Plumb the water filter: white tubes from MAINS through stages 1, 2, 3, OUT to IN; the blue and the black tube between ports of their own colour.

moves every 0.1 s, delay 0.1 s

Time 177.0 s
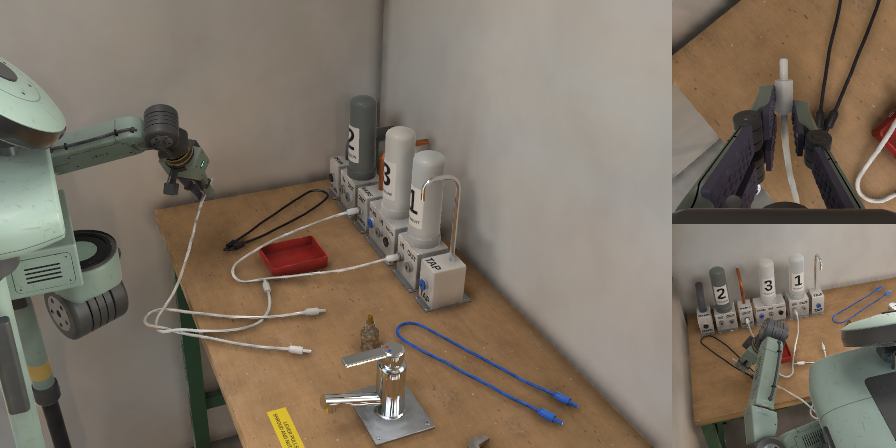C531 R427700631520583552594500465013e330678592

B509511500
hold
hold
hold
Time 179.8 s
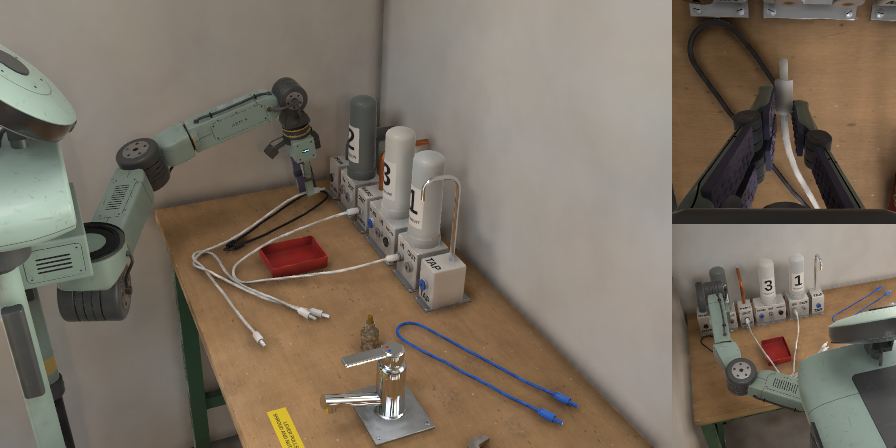C531 R486718666516599506536500407013e397682623

R507504503
hold
hold
hold
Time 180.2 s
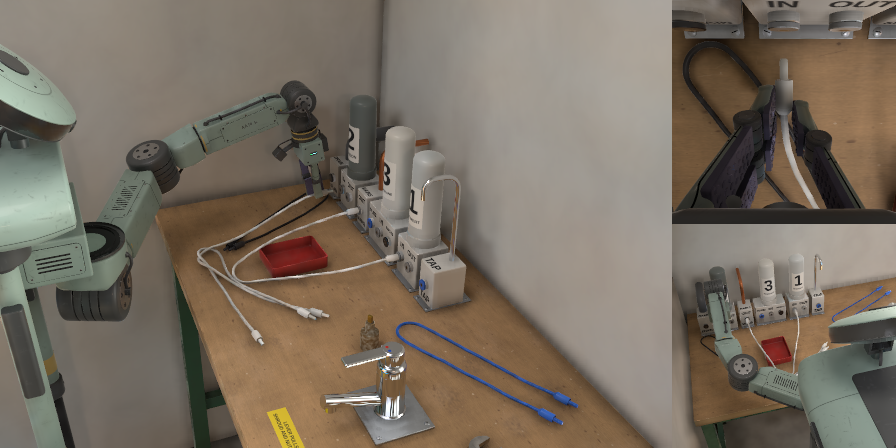C531 R489720667516599506536500407013e402683622

R503500501
R507501503500499499500
R509501503
R508501504
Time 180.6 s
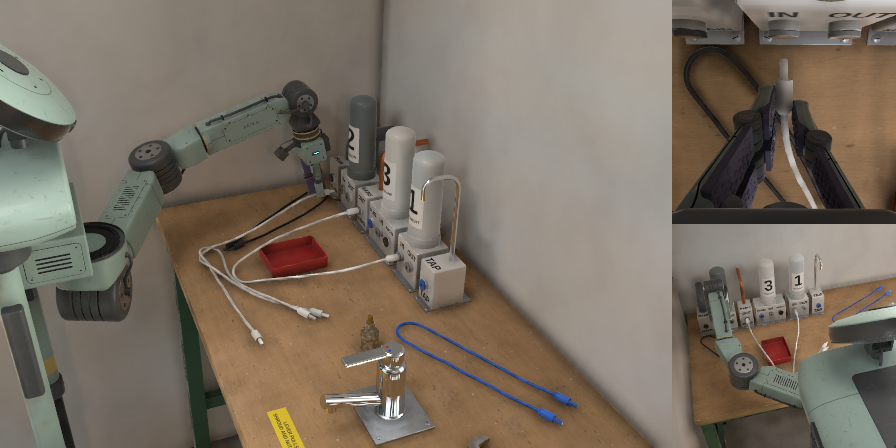C531 R490720668517598506537500407013e403683622

R508500503
R508500503
R509500503
R509499503
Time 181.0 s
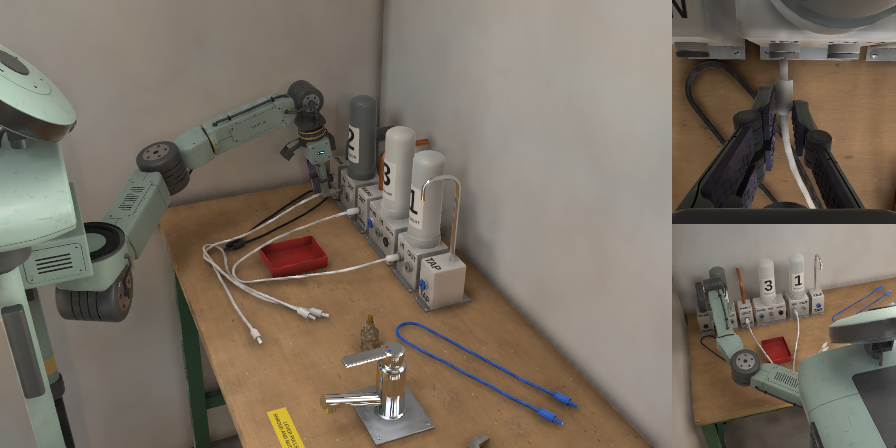C531 R494720669517598506537500407013e409683621

R509500503501500499500
R511500503501501498500
R511500503501501497500
R512500503
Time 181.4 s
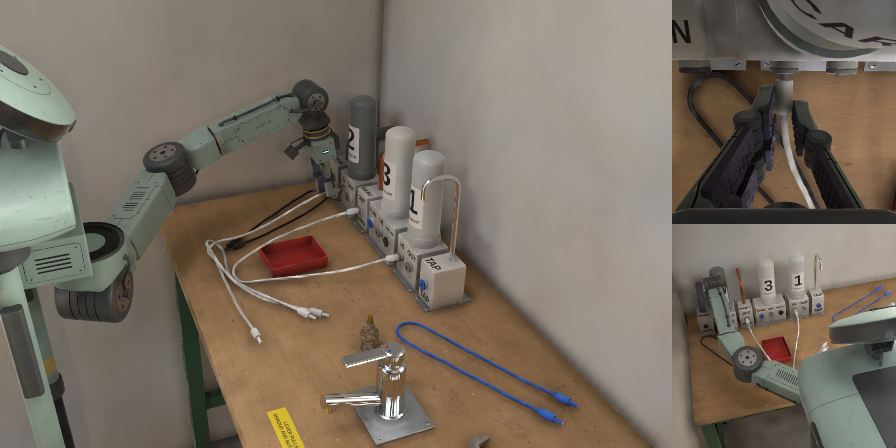C531 R496720670516598506536500407013e411683621

R516500503502500496500
R519500504503500495500
hold
R514501502
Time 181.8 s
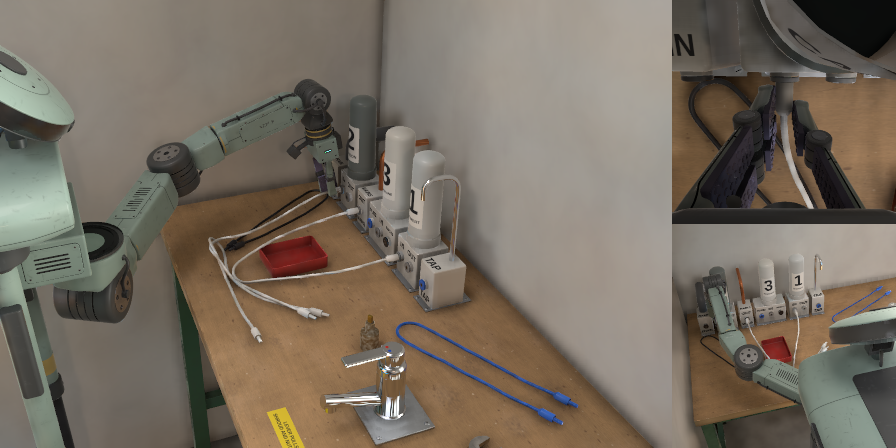C531 R498720671517598507537500407013e414683620

R508501501501501497500
R502500500500500499500
R499500500500500500500
R496500499500500501500e495495500
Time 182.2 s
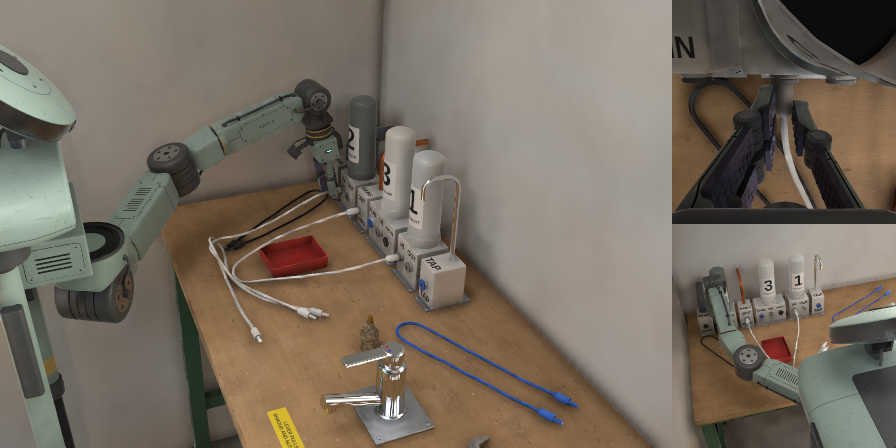C531 R498720671517598507537500407013e414683620

R496500499e496495500
Re499500501
hold
hold
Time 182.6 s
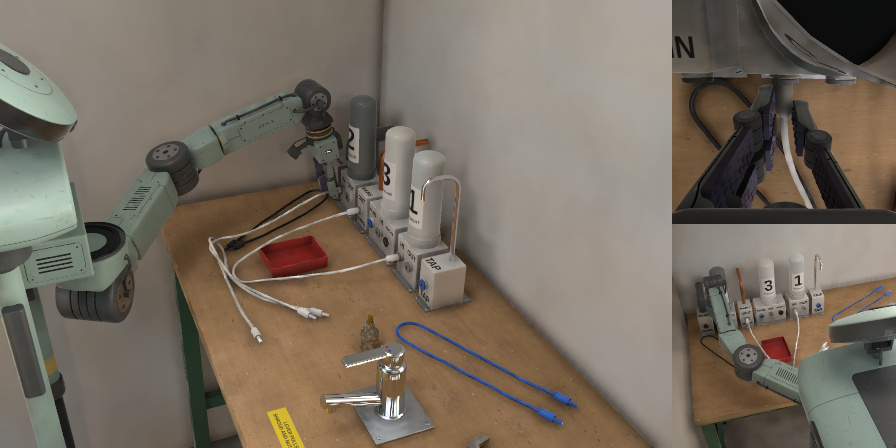C531 R498720671517598507537500407013e413682620

R499499500500500500500
R499499500
hold
hold
R500500500
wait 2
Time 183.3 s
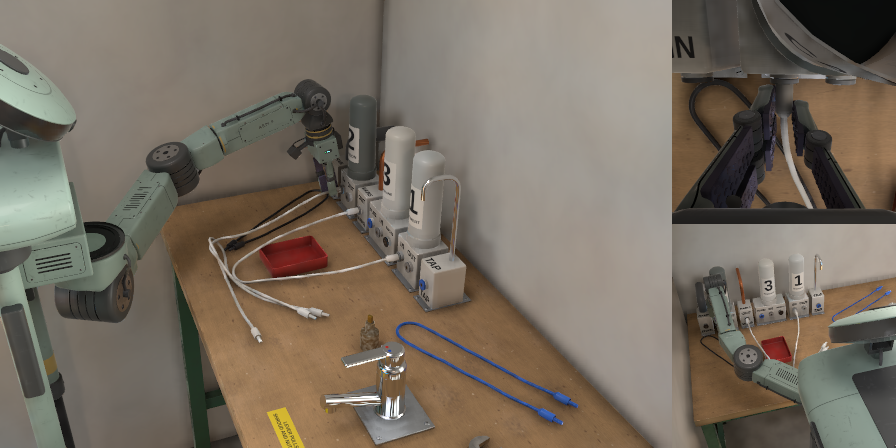C531 R498720671517598507537500407013e413683620

hold
R500500500500500500517
hold
hold
hold
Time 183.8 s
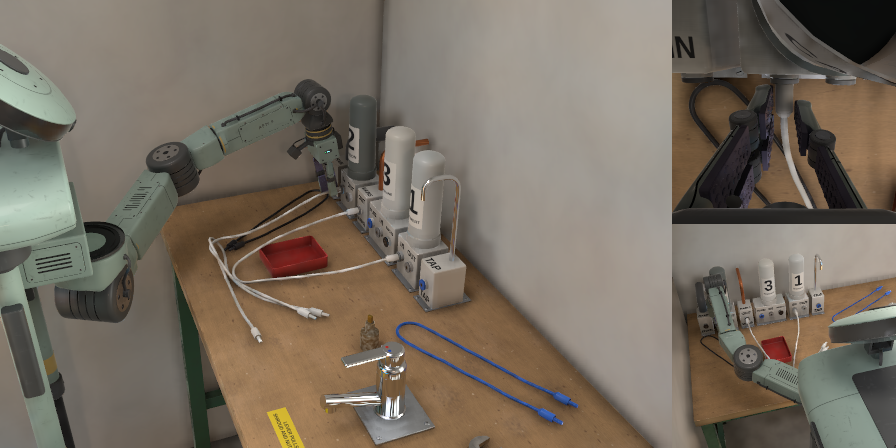C531 R498720671517598507537500407021e413683620

hold
hold
hold
R496495497499500501500
R491487493
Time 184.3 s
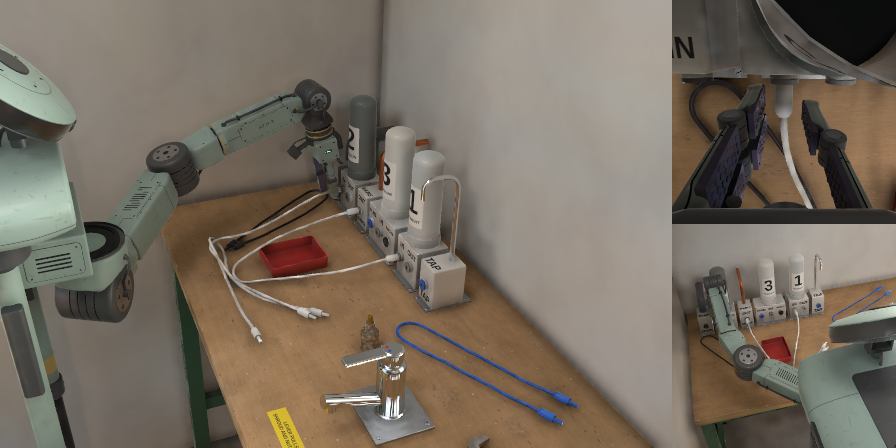C531 R498720671517598507537500407030e413683620

R488481481501504500500
R489480466504509498500
R492485456508511497500e457494504
R495491454512510495500
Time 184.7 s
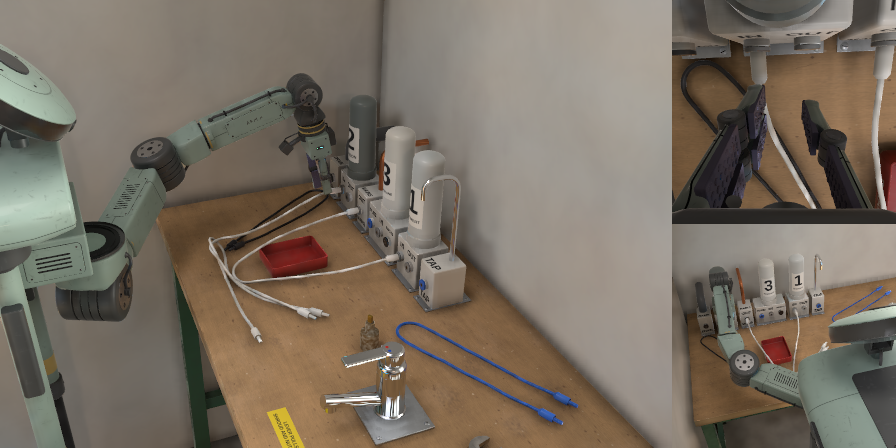C531 R493712661519598509530503405030e405681621

R497496455514509493500
R497499455515509492500
R497500454515508492500e467501499
R497500452515507491500e472497497
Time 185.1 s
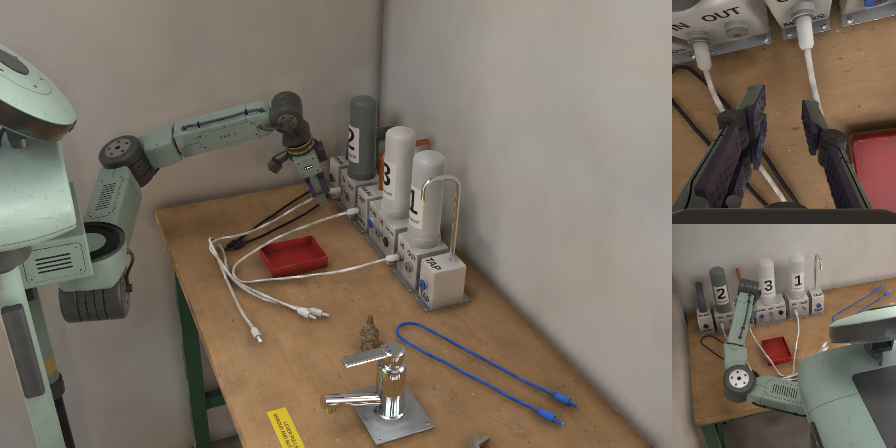C531 R492711642530592526519521404030e388680622

R498500450512508492500e479497497
R498501446509509494500e487498498
R499501444505509497500e497497499
R499501445501509500500e505497500
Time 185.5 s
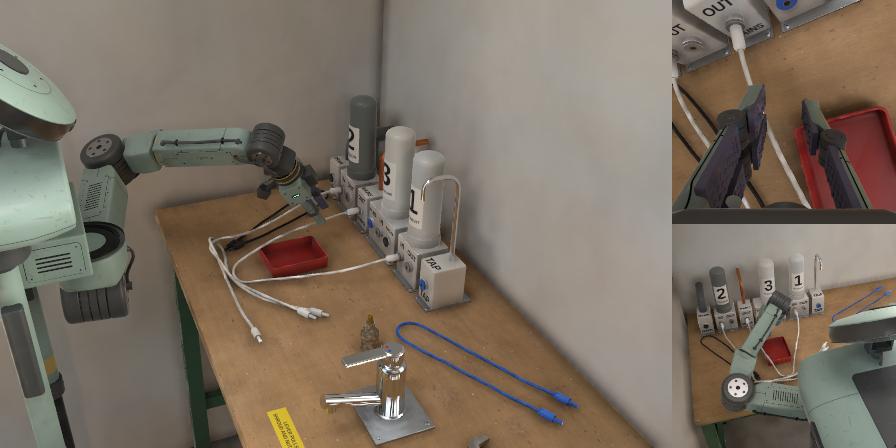C531 R490711621543582537511536407030e379679621

R499501445496510503500e512496500
R500500445492510506500e519495501
R500501451489510510500e524495501
R501501455488510512500e529495500
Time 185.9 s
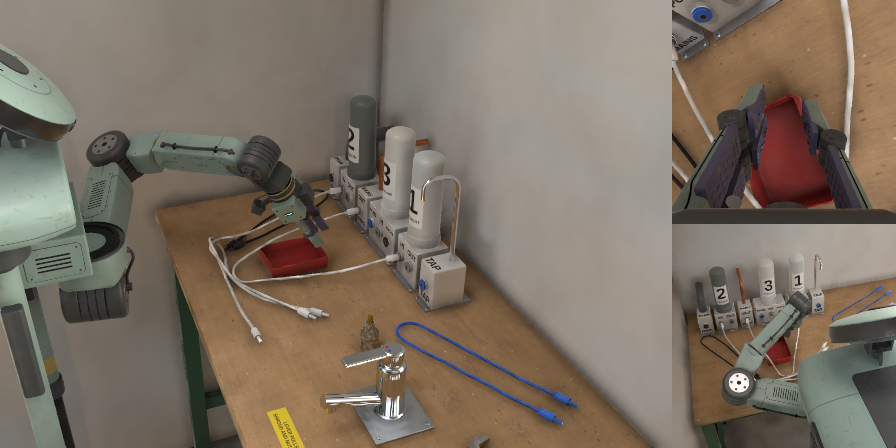C531 R490711599543586526497531405030e383677621

R501502459488509513500e530497500
R502502459488509513500e533498499
R502504459489510513500e532500499
R501506458490512513500e534501497
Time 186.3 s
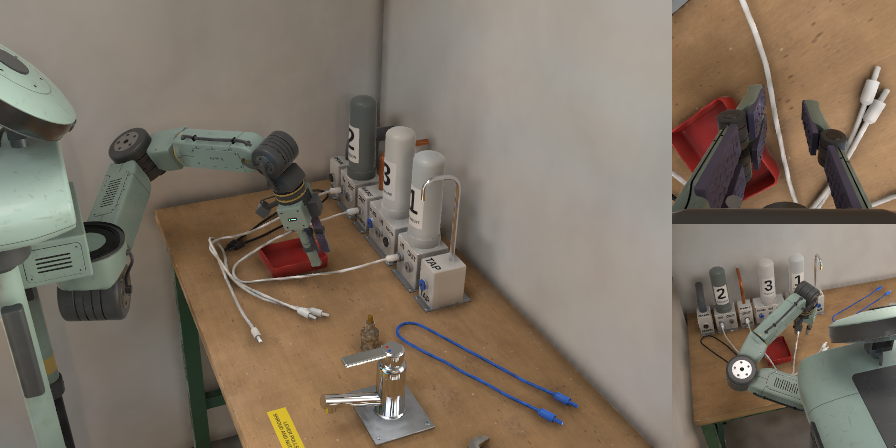C531 R490712581528596507480513403030e395675621

R501509459493513510500e530504498
R500512461495514506500e527506497
R500514470497511503500
R500514482499507501500
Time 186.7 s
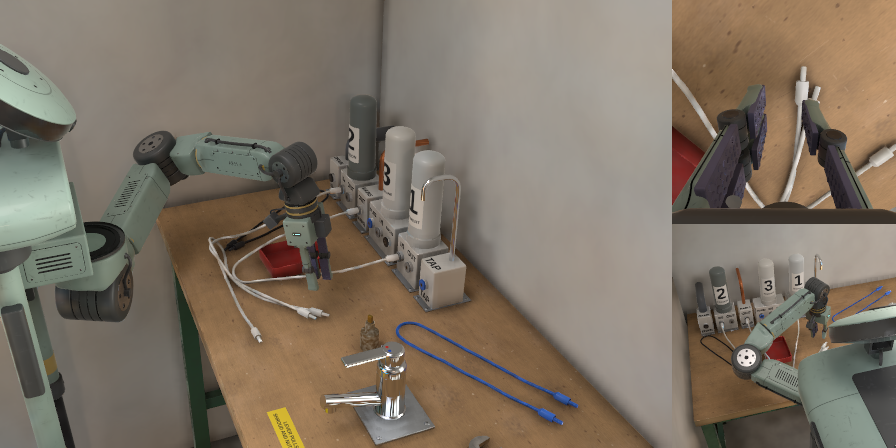C531 R490716565516598494462501408030e408676620

R500510493
hold
hold
R500500500
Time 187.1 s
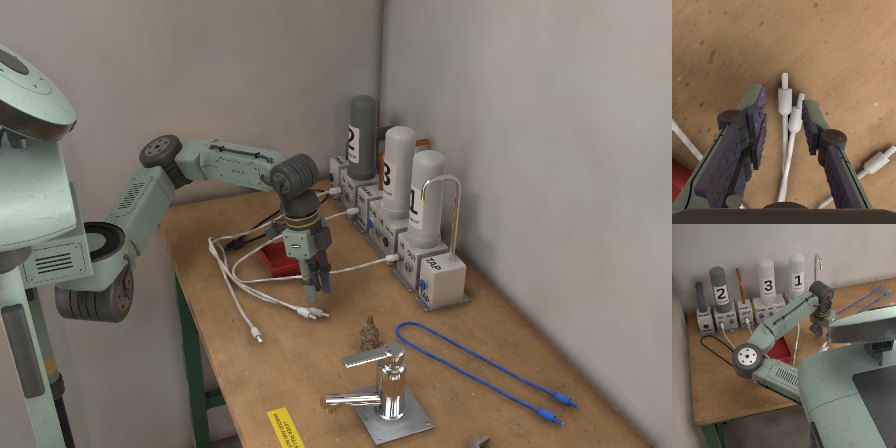C531 R490719562516599493458500409030e411679620

R500500500500500500494
R504503498
R510507495499499500500
R512513494
R509518495
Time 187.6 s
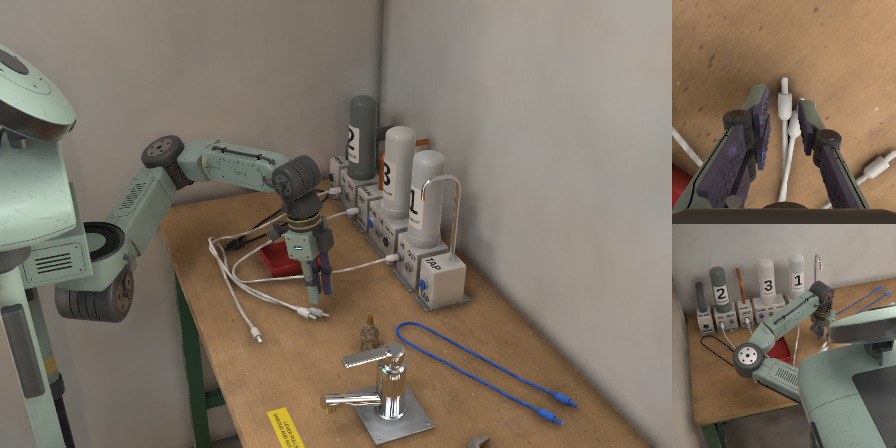C531 R492721561516599493459500409024e412679620

R505520498500499499500e502506501
R502517499
R501512499
R500508500
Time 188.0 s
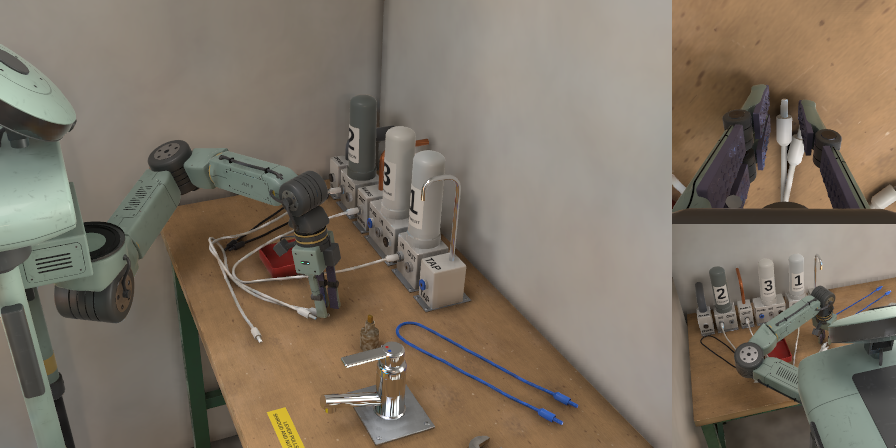C531 R495728560516598493460500408024e415682620

R496504502
R491501504
R486501506
R485502507
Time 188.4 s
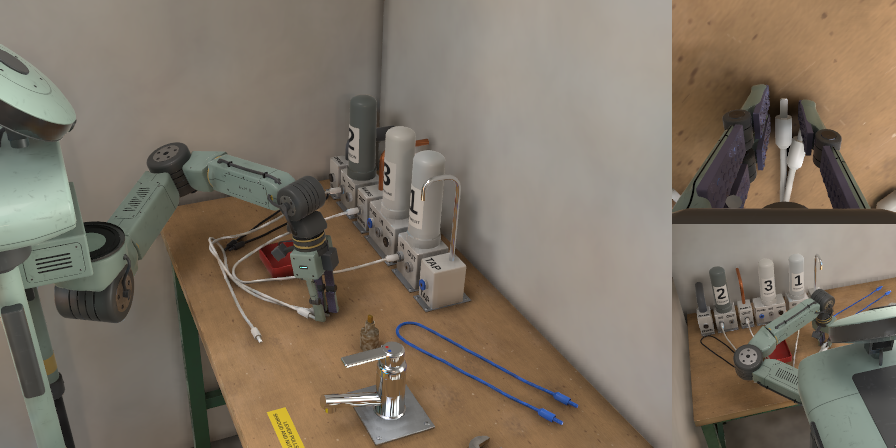C531 R493730560517598493460500408024e413683620

R486502506
R488502505
R491502504
hold
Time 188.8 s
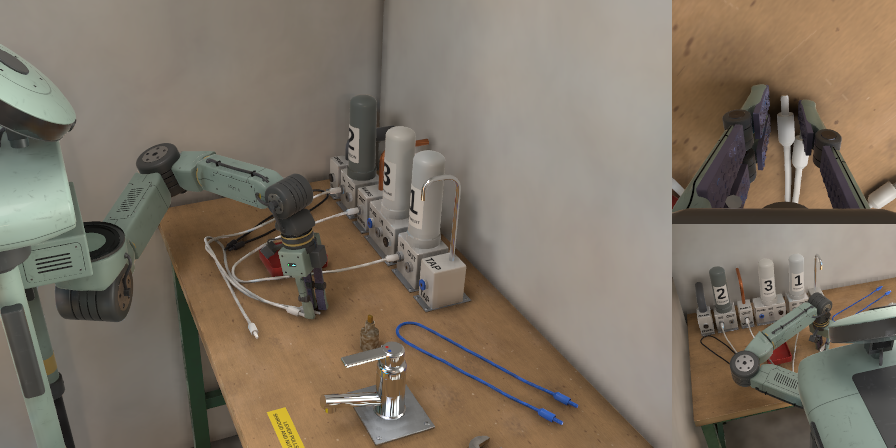C531 R488730562517598493460500409024e407684622

hold
R499502500500500501476
hold
hold
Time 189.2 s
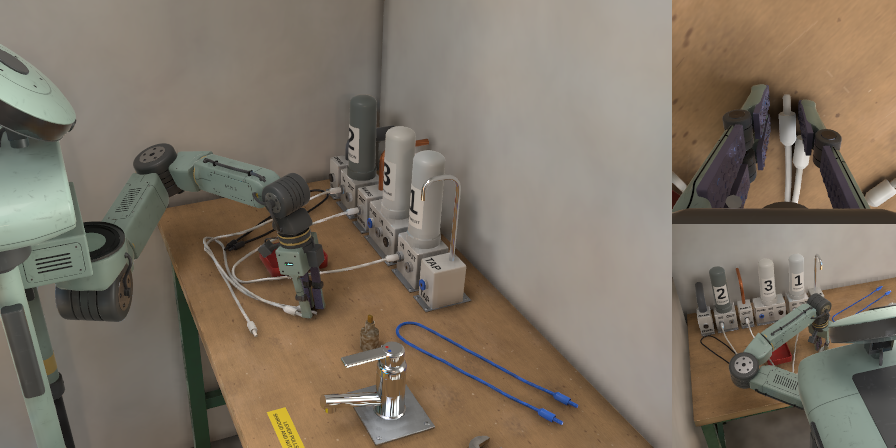C531 R487730563517598493460500409024e406685622

hold
hold
hold
hold
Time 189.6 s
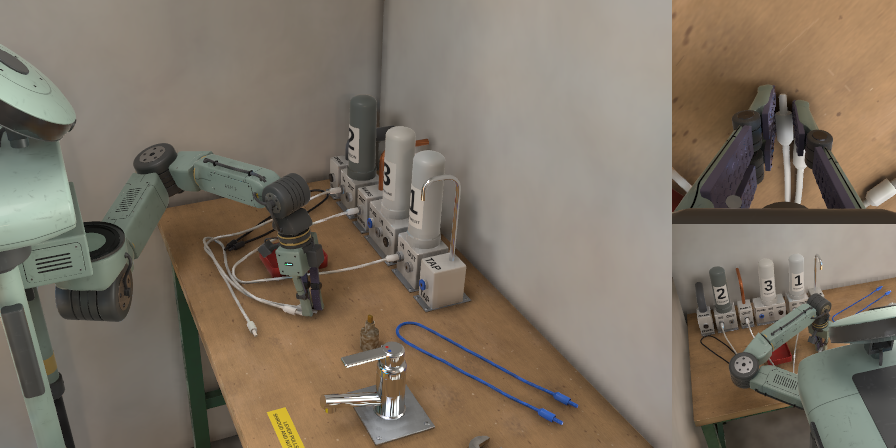C531 R487730563516598493460500409014e406685622

hold
hold
hold
hold
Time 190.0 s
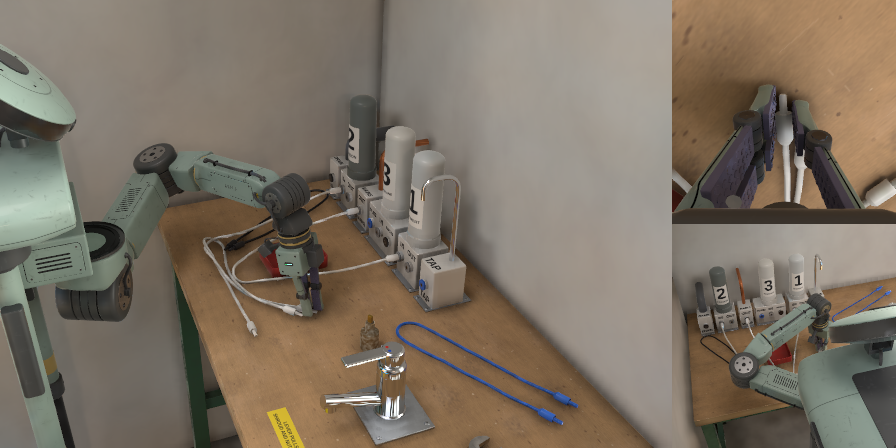C531 R487730563516598493460500408013e406685622

R500501500
R500500500500500500510
R500500500500500500509
hold
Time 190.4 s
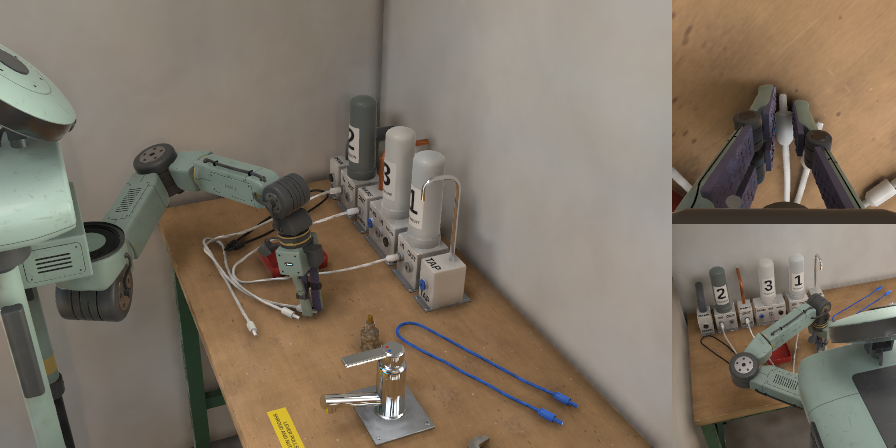C531 R487730563516598493460500409014e406685622

hold
R500501501
R492501504
R485501507e481501503
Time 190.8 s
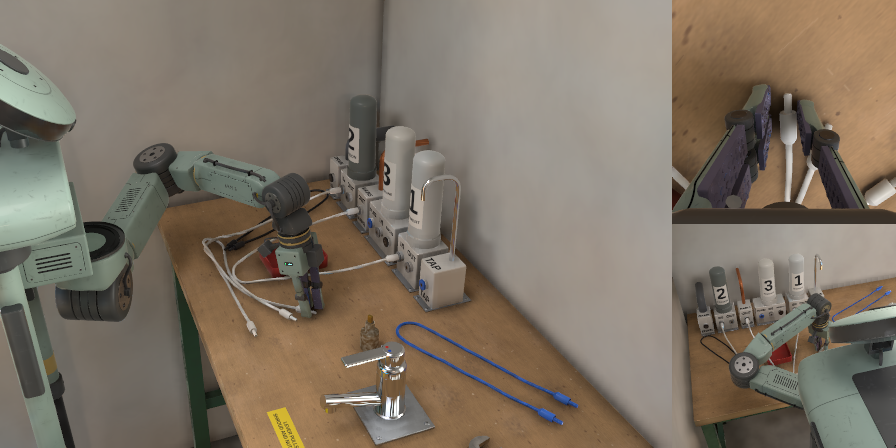C531 R487730563516598493460500409022e406685622

R486501506
hold
hold
R500501500500500500478
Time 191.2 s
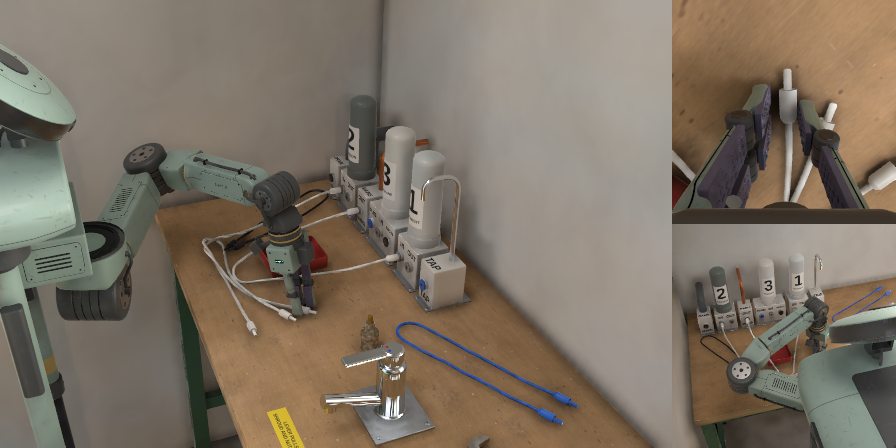C531 R482730565517598493460500409022e401685623

hold
hold
hold
hold
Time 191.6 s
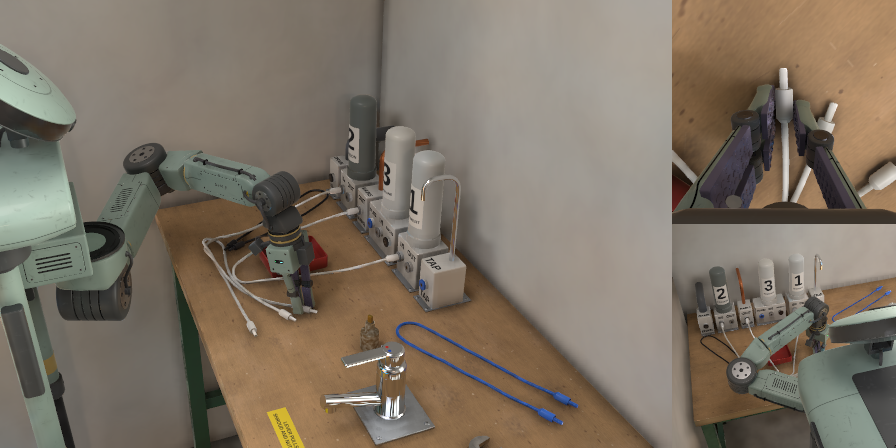C531 R482730565517598493460501409014e400685623

hold
hold
hold
hold
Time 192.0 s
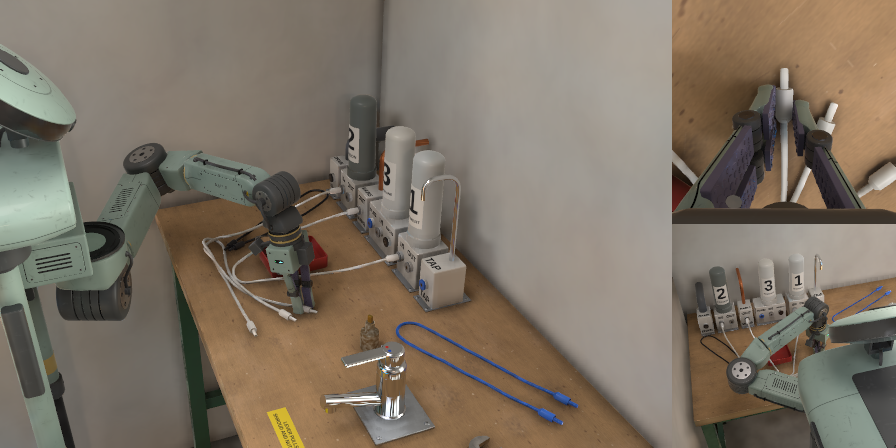C531 R482730565517598493460500409013e401685623

hold
hold
R501500500500500500510
R501500500500500500508
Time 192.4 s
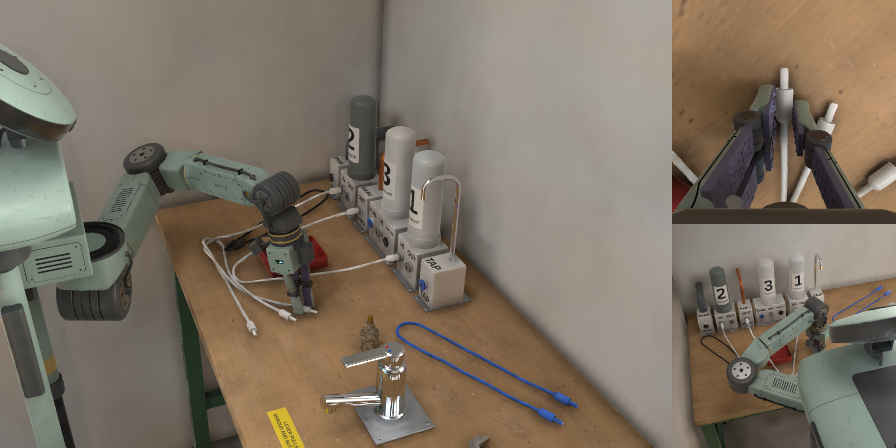C531 R482730565517598493460500409013e401685623

hold
hold
R499501501
R496501502
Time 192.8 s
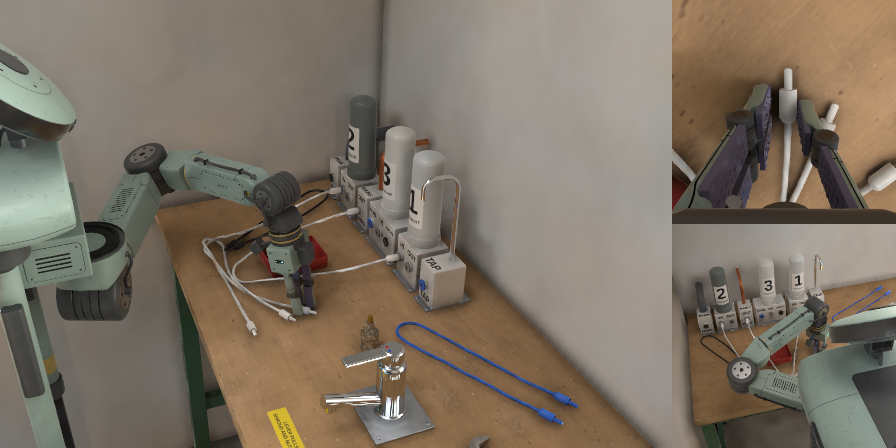C531 R482730565517598493460500409021e401685623

R494501503
R495501502
hold
hold
